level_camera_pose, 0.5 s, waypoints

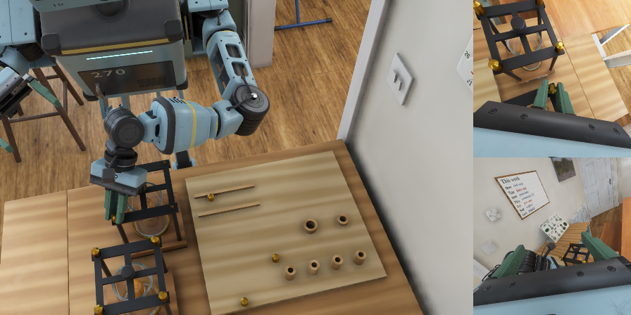R -396 685 588, 77 7 -63, -63 20 -75, 110. L -280 933 528, -19 82 -54, -94 0 33, 16. Base. Camera 1134, -1 81 59, 100 1 0
R401671397577507437437520425110 L430733382481582446406500533016 B500500500

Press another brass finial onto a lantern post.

L430733382481582446406500533034
